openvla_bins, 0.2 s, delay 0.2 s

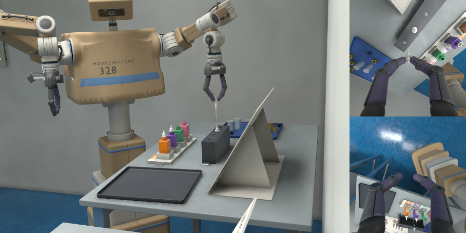R -442 -22 1535, 5 98 22, -4 -21 98, 23, tips 0 -20 146, 0 20 146. L 169 -78 1698, 5 98 21, -93 12 -34, 7, tips 0 13 146, 0 -11 146. Base. Camera 1357, -5 -98 -21

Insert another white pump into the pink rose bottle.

128 128 128 128 128 128 46 128 128 128 128 128 128 89 129 150 131 178 140 0 128 128 128 128 128 128 128 128 128
